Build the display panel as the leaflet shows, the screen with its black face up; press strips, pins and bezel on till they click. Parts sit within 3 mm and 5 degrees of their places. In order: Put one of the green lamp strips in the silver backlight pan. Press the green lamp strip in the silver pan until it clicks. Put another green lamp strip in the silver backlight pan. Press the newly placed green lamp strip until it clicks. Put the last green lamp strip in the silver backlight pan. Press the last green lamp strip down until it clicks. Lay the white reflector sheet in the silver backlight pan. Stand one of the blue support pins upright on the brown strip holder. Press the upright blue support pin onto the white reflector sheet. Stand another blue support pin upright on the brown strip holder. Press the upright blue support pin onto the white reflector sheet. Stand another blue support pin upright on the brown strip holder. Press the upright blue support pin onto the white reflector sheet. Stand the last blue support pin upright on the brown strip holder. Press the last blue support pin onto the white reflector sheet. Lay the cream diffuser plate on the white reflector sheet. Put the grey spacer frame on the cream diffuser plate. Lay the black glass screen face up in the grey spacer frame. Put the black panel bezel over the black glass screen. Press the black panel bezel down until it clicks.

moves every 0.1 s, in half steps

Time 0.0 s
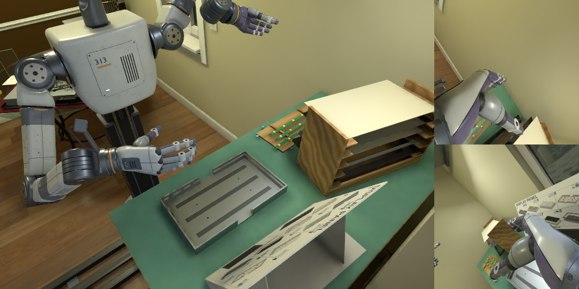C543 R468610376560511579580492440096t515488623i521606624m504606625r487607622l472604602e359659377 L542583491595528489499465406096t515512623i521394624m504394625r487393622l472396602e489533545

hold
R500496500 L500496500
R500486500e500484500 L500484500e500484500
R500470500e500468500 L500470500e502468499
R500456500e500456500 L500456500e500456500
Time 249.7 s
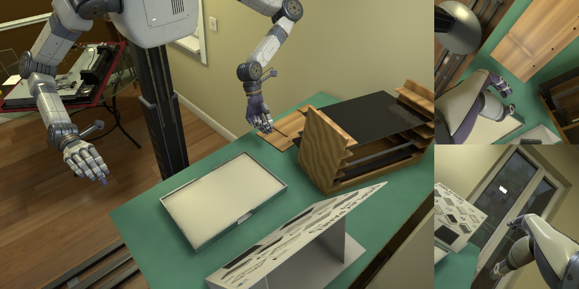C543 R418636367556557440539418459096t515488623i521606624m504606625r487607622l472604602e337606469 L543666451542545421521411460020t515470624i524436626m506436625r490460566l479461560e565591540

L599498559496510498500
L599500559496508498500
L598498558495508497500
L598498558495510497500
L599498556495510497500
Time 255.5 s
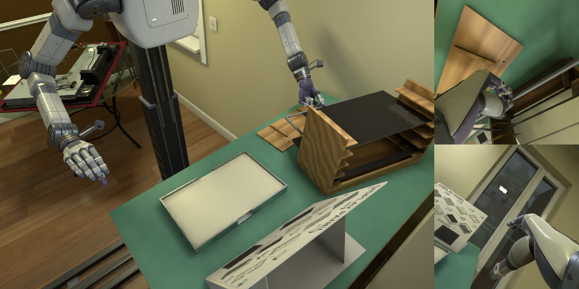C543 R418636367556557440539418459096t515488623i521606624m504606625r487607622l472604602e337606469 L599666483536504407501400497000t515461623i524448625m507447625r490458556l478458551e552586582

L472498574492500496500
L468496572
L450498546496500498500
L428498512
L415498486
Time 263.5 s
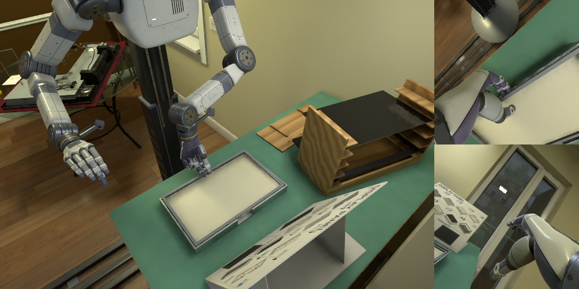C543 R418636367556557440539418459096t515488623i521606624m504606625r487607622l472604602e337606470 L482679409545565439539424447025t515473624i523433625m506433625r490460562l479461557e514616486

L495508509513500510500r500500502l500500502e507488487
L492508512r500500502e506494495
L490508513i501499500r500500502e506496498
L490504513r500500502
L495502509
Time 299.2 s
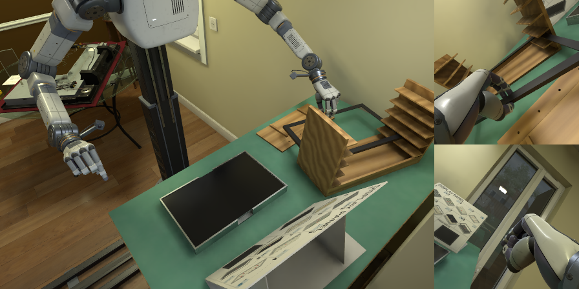C543 R418636367556557440539418459000t521544580i517548625m506543574r490540566l477539560e337606469 L601673479512595473467530590014t514467624i524438625m505438625r490457556l478459551e551598573

L472498571
L471498572
L469500573
L468500572
L455498556e462484549
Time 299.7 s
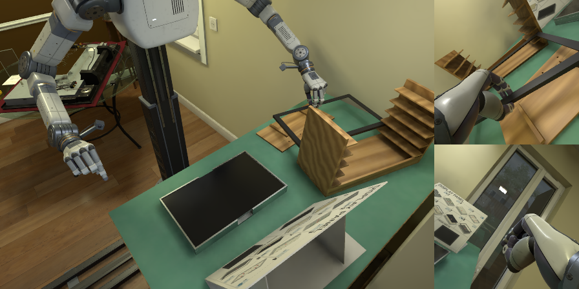C543 R418636367556557440539418459000t521544580i517548625m506543574r490540566l477539560e337606469 L594673497512595473467530590014t514467624i524438625m505438625r490457556l478459551e541594588

L440496538e474472544
L426492510e501454530
L414490489
L409488476
L409490476498498501500e555440479
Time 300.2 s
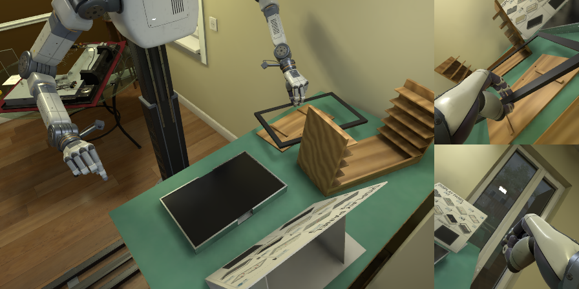C543 R418636367556557440539418459000t521544580i517548625m506543574r490540566l477539560e337606469 L573671497512595473467530590014t514467624i524438625m505438625r490457556l478459551e546580593

L407492474498494501500e527478483
L405494471500492500500e507508489
L406496466500488500500
R498500501 L405498461500486500500t504480493i498511496m500511495
L404500457500484500500
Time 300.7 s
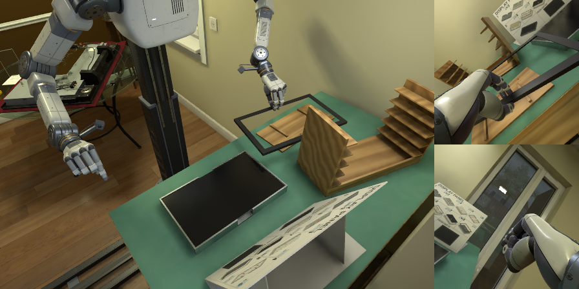C543 R418636367556557440539418459000t521544580i517548625m506543574r490540566l477539560e337606469 L549670489515595474458530586014t515467624i523438625m506438625r490457556l478459551e548582590

L404498454500484500500
L406500453498484501500
L410500449498484501500
L412500445499486498500e428600468
L416500440499488498500e422598457
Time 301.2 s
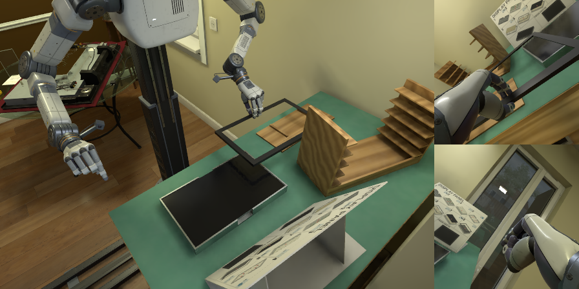C543 R418636367556557440539418459000t521544580i517548625m506543574r490540566l477539560e337606469 L526670476518595476447530579014t516467624i523438625m506438625r490457556l478459551e535605584

L417500436500490500500
L421500433500490500500
L424502431500490500500t501480492
L424502431500490500500
L424500431499492498500
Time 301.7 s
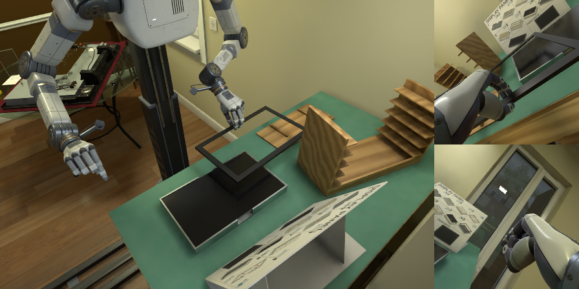C543 R418636367556557440539418459000t521544580i517548625m506543574r490540566l477539560e337606469 L506670459520596478440530574014t515467623i523438625m506438625r490457556l478459551e515626568

L425500432499492498500
L430500428500494500500
L438500426501496502500
L451498424503500503500
L461496423503502503500
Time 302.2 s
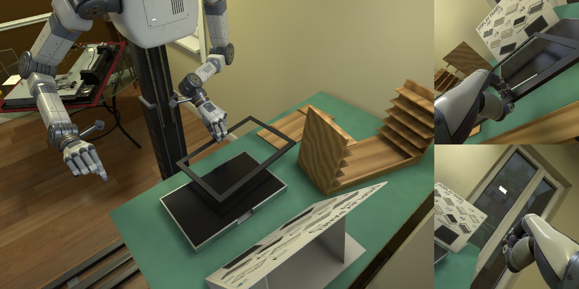C543 R418636367556557440539418459000t521544580i517548625m506543574r490540566l477539560e337606469 L491670441520596480437528573014t515467623i523438625m506438625r490457556l478459551e498635548

L471494423504504505500
L477494424504506505500
L481492425504508505500
L481492423504508505500
L481492423505508506500e495492420
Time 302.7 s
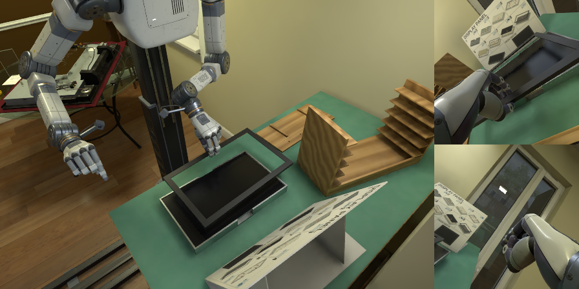C543 R418636367556557440539418459000t521544580i517548625m506543574r490540566l477539560e337606469 L484669421515598484440522577014t515467623i523438625m506438625r490457556l478459551e492636529

L481492425507508505500e515486413
L485494440505506503500e530484425
L489496458501504502500e530486442
L495498478t501480493e519492469
L497498493498502501500
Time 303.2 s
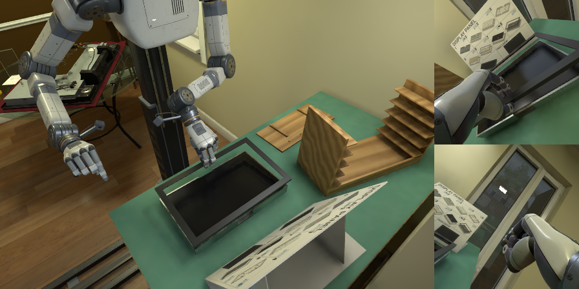C543 R418636367556557440539418459000t521544580i517548625m506543574r490540566l477539560e337606469 L481668410512598486443518580014t515467623i523438625m506438625r490457556l478459551e497633512

hold
hold
hold
L503506500
L503514500500498503500e513496497
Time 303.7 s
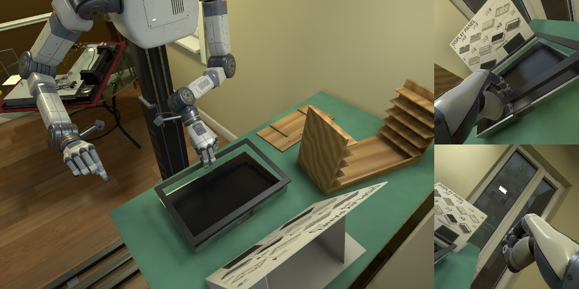C543 R418636367556557440539418459000t521544580i517548625m506543574r490540566l477539560e337606469 L481669410511598486443518580014t514467623i523438625m506438625r490457556l478459551e497633512

L503520500e519494492
L503518500e518496493
L503510500e510498497
hold
hold
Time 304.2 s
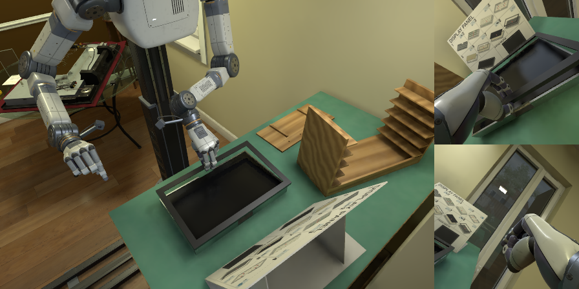C543 R418636367556557440539418459000t521544580i517548625m506543574r490540566l477539560e337606469 L482672410510598486442518580014t514467623i523438625m506438625r490457556l478459551e501632511

hold
L500502500498498501500
L500504500
L499508498
L499508498
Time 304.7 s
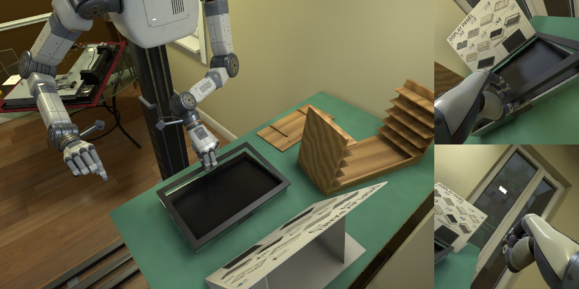C543 R418636367556557440539418459000t521544580i517548625m506543574r490540566l477539560e337606469 L482673409510598486441517579014t514467623i523438625m506438625r490457556l478459551e500632511

L499510498
L498510501
L498510501
L498510501497500500500
L498510501496500498500
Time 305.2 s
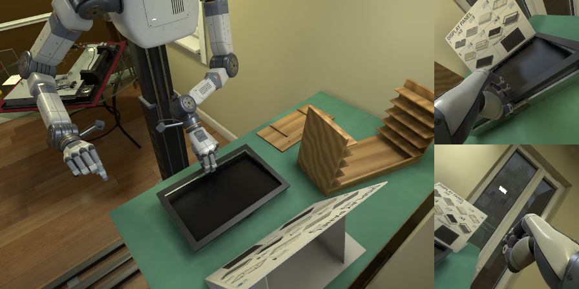C543 R418636367556557440539418459000t521544580i517548625m506543574r490540566l477539560e337606469 L481676410510598485441518579014t514467623i523438625m506438625r490457556l478459551e500632511

L500510503
L498510504497500497500
L498512504495500497500
L498512504495500497500
L497512505495500497500
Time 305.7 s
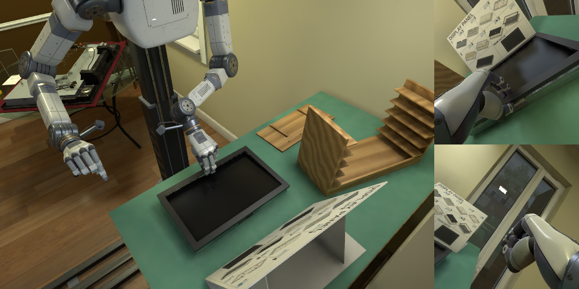C543 R418636367556557440539418459000t521544580i517548625m506543574r490540566l477539560e337606469 L481679410512598482442522578014t514467623i523438625m506438625r490457556l478459551e500632513

L495510504495500497500
L497512503495500497500
L498508501
L498506501497500497500
L500502500t503481493i499511496
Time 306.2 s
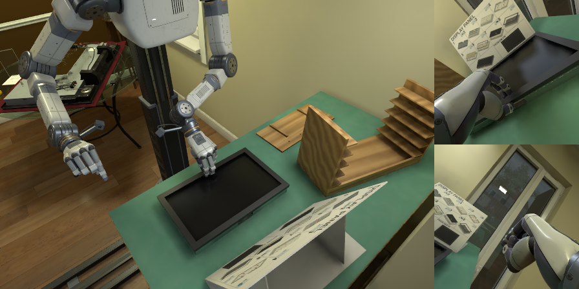C543 R418636367556557440539418459000t521544580i517548625m506543574r490540566l477539560e337606469 L481681411515597479442526578014t514467623i523438625m506438625r490457556l478459551e499633514

hold
hold
Lt501490497i499505498m500505497
Lt499500500i499500500m500501500
Lt500502500i500498500m500498500
Lt500504500i500496500m500496500
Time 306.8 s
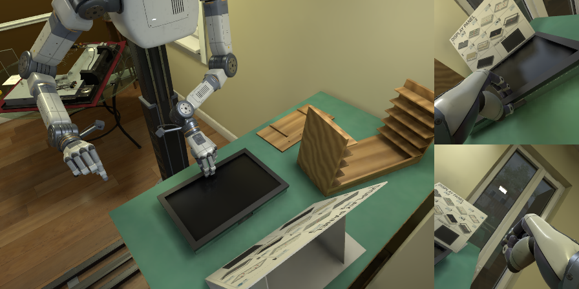C543 R418636367556557440539418459000t521544580i517548625m506543574r490540566l477539560e337606469 L481681411515597479442526578018t515469624i523437625m506437625r490457556l478459551e499633514

Lt500507500i500493500m500493500r500501502l500501501
Lt500507500i500494500r500500504l500501504
Lr500501504l500501503
Ll501501505
Lr500503504l501501504
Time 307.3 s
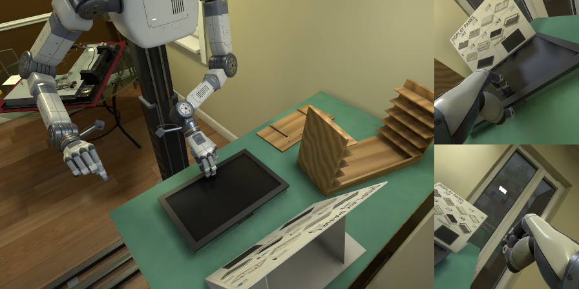C543 R418636367556557440539418459000t521544580i517548625m506543574r490540566l477539560e337606469 L481681411515596478443526577032t515477624i523430625m506430625r490458560l478460555e499633514

Lr500502504l501501504
L500498500r500501504l500500502
L500494500r500500502l500500501
L501486502r500500502l500500501
L502476506497500500500
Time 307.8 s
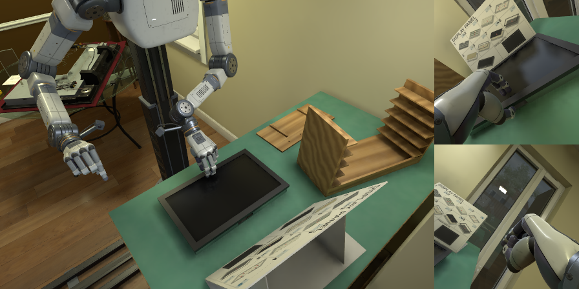C543 R418636367556557440539418459000t521544580i517548625m506543574r490540566l477539560e337606469 L481679411515596478443526577032t515477624i523430625m506430625r490460565l479461559e499633514

L507468515493500495500
L513460526487500490500
L514462530486500488500
L513472526487500490500
L507482515
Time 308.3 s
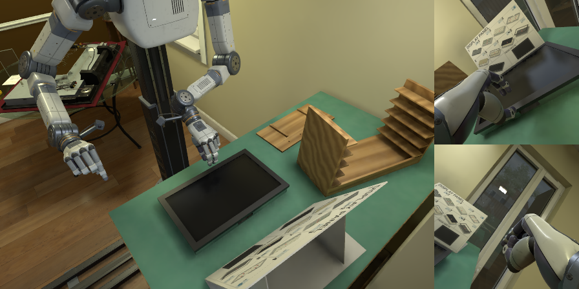C543 R418636367556557440539418459000t521544580i517548625m506543574r490540566l477539560e337606469 L484671416521593469445537575032t515477624i523430625m506430625r490460566l479461560e503634521

L504492505496500498500
L500498500
hold
hold
Lt501500501i501499501
Lt515493501i501488501m501495502r500500501
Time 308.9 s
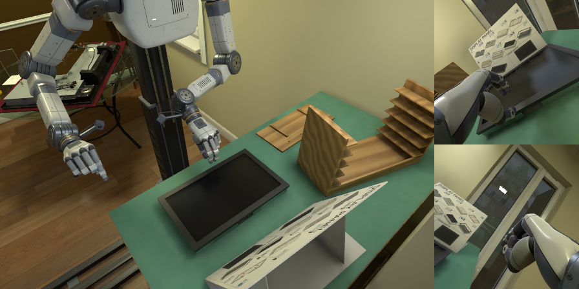C543 R418636367556557440539418459000t521544580i517548625m506543574r490540566l477539560e337606469 L484670416522592468445539574033t515477624i523430625m506430625r490460566l479461560e503634522

Lt540474493i503465497m501478504r499500517l500501504
Lt550454477i503445485m500446497r496473548l497492529
Lt536441461i502444474m498431482r493421546l487457544
Lt501441455i500466480m498445476r493402515l480425525
Lt488462471i499486489m498476484r496424483l482430498
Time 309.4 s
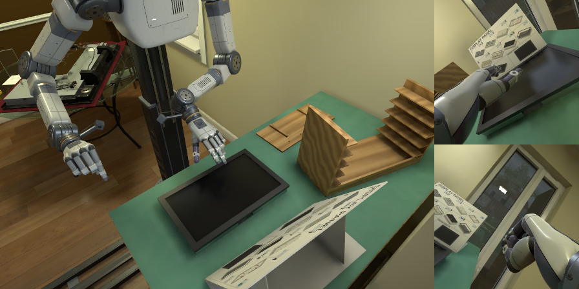C543 R418636367556557440539418459000t521544580i517548625m506543574r490540566l477539560e337606469 L484670416522592468445539574039t570414588i527364604m505358613r483390620l465421606e503634522

Lt490486489i500494494m499491492r500476488l494467489
Lt499502502i497507506m499504503r501497497l500491494
Lt498515510i491536523m499537518r501526514l502505504
Lt488528513i491570527m500587506r503568510l506534511
Lt476539507i496581514m502592469r506590476l514569493
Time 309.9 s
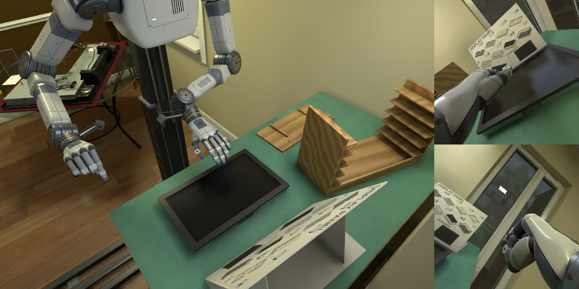C543 R418636367556557440539418459000t521544580i517548625m506543574r490540566l477539560e337606469 L484670416522592468445539574003t555413586i518395624m503395625r484393619l462396600e503634522

Lt468540496i499554502m503562452r506567451l515565466
Lt477529492i500523497l505539459
Lm501504489l505509476
Lt494506496i500503499m500501494r500501493l504500493
R503500500501500502500 L503500500t497502498i500503499m500500496r500500496l502499496
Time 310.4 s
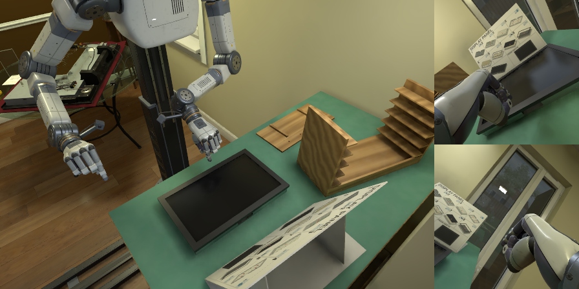C543 R418636367556557440539418459000t521544580i517548625m506543574r490540566l477539560e337606469 L484670416522592468445539574000t524454582i517448626m506457577r490460569l477462564e503634522

R520500497505498506500 L516492500499502498500t497502499i500504499l501499496
R542504495510496510500 L534484501496504495500t498501499e536496507
R569514490514492514500 L561478502492506493500e559490516
R588528488517492517500 L584476502489510493500
R590548487515492516500 L594482502489512493500
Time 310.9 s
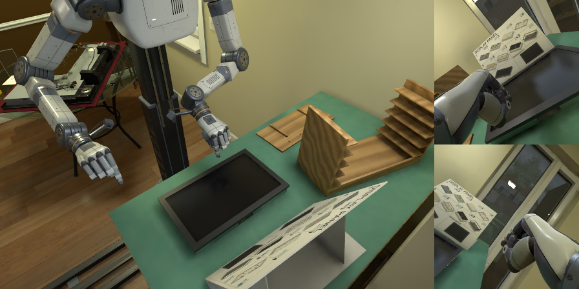C543 R430639366553567448548426454000t521544580i517548625m506543574r490540566l477539560e338607460 L495666417524589462450545574000t521456580i517453624m506457574r490460567l478461560e514632526

R584564489514494514500 L599490502489512493500
R575572491511494514500 L598502504491510495500
R571576492510494512500 L598510504491510495500
R569580490510494510500 L598518504491508495500
R569578490510496510500 L595520503491508495500
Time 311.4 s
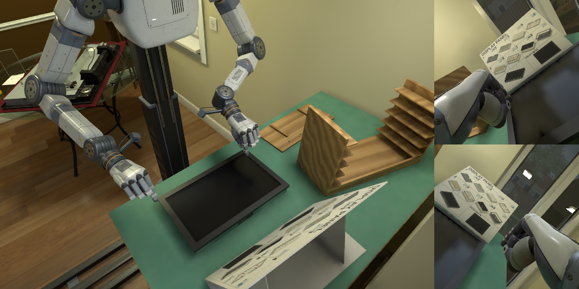C543 R450658363547578458559437449000t521544580i517548625m506543574r490540566l477539560e351616446 L520666417525585453459553574000t521456580i517453624m506457574r490460567l478461560e531626534

R559576494509496508500 L579530503493508495500
R543570496506496508500 L561540502495506497500
R523562497504498505500 L534544501
R510552500 L514544502
R500540500 L500534500
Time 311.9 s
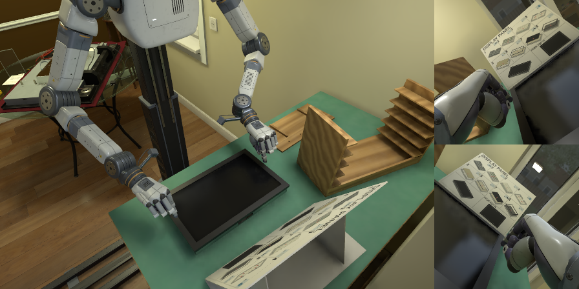C543 R459675362544582463563443448000t521544580i517548625m506543574r490540566l477539560e363622441 L534675417525582449464557574000t521456580i517453624m506457574r490460567l478461560e534624536

R500526500 L498524501
R500514500
hold
L500500500
hold
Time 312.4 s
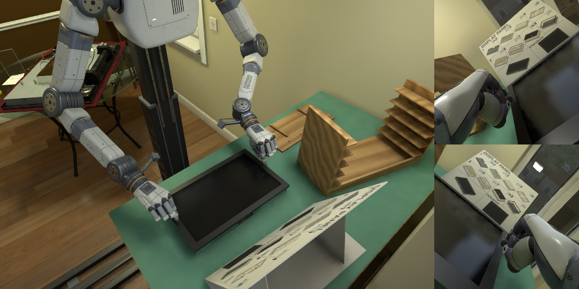C543 R459679362544582463563443448000t521544580i517548625m506543574r490540566l477539560e364623441 L533679417525582449464557574000t521456580i517453624m506457574r490460567l478461560e533625536

hold
R499502498 L500502500
R500504500 L500504500
R500506500 L500508500
R500510500 L500510500
R500512500 L500512500
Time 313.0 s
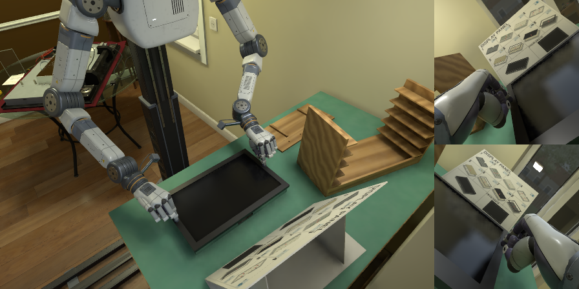C543 R459680362544582463563443448000t521544580i517548625m506543574r490540566l477539560e365623441 L533680417525582449464557574000t521456580i517453624m506457574r490460567l478461560e532625535

R500512500 L500512500
R500512500i500499500 L500512500
R502516499 L500516500
R502516499 L502518499
R502518499 L500518497
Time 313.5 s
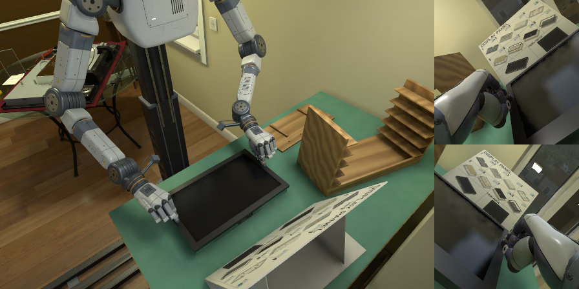C543 R459681362545581463562442448000t521544580i517549625m506543574r490540566l477539560e366624441 L533681417526581448464558573000t521456580i517451625m506457574r490460567l478461560e531625535

Ri500498499
hold
hold
R500506497i500498499 L502506499i500502499
R500496500 L502494499
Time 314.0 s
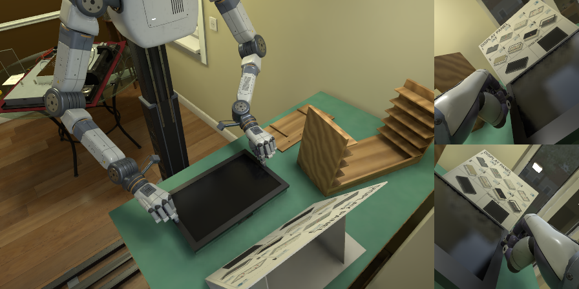C543 R459681362545581463563442448000t521544580i517548624m506543574r490540566l477539560e366624441 L533681418525582448464558573000t521456580i517451625m506457574r490460567l478461560e531625535

R500476500500500500500 L502474499500500500500
R495456504i500499500 L497454505
R480442516496500495500i500499500 L487440528495498497500
R461440531492502491500i500501501 L476440553489498493500
R440448546487504487500i500502501 L466450576482496491500
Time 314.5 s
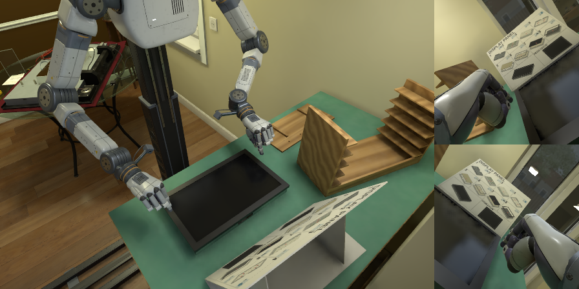C543 R454669366547578460560438449000t521544580i518546624m506543574r490540566l477539560e359621446 L530669424528578445465562570000t521456580i518455624m506457574r490460567l478461560e534624542

R426456555485504484500 L461458588480496491500
R418462558483504483500 L457462596478496489500e488488581
R417462559485506481500 L457464596480496488500
R417464559485506481500 L455464598480496488500
R421466558483504483500 L457466593478496489500
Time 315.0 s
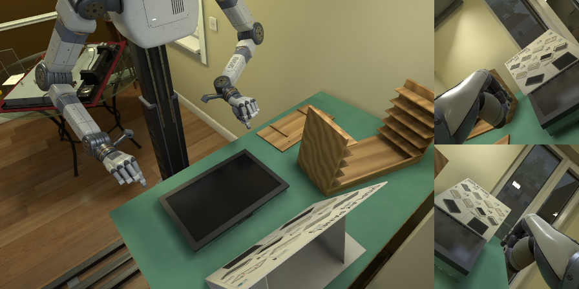C543 R434658381556565448548424456000t521544580i518547624m506543574r490540566l477539560e347616470 L520658448537565433469576557000t521456580i518455624m506457574r490460567l478461560e531620563

R435472547486504486500 L465472577482496491500
R454478535491504489500e490482554 L475480556487496493500
R475490517495502494500 L485490530
hold
hold
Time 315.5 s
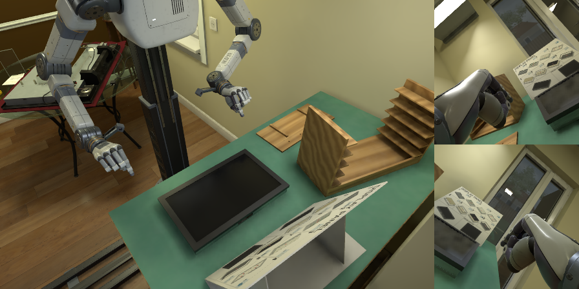C543 R426654387559558443542418460000t521544580i518547624m506543574r490540566l477539560e343611481 L516654458541558429471582550000t521456580i518455624m506457574r490460567l478461560e529618571

L500500497
hold
R498500501
hold
hold
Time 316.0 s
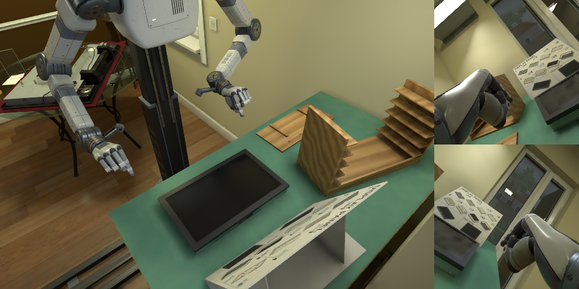C543 R426654387559558443542418460000t521544580i518547624m506543574r490540566l477539560e343611481 L516654458541558429471582550000t521456580i518455624m506457574r490460567l478461560e529618571

hold
hold
hold
hold
hold
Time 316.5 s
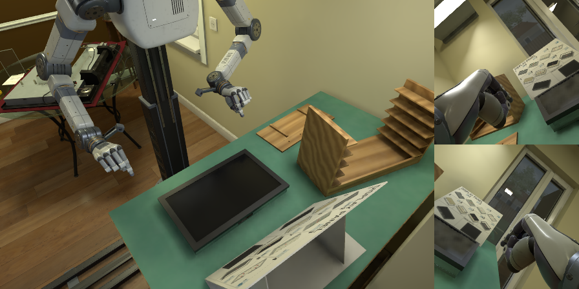C543 R426654387559558443542418460000t521544580i518547624m506543574r490540566l477539560e343611481 L516654458541558429471582550000t521456580i518455624m506457574r490460567l478461560e529618571

hold
hold
hold
hold
hold
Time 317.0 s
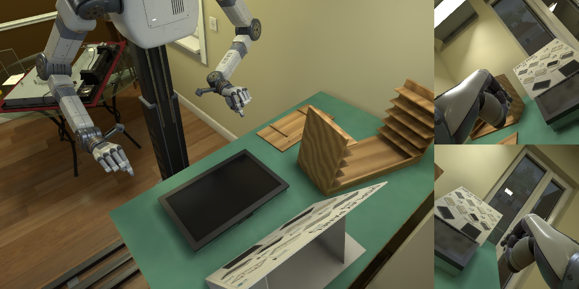C543 R426654387559558443542418460000t521544580i518547624m506543574r490540566l477539560e343611481 L516654458541558429471582550000t521456580i518455624m506457574r490460567l478461560e529618571

done
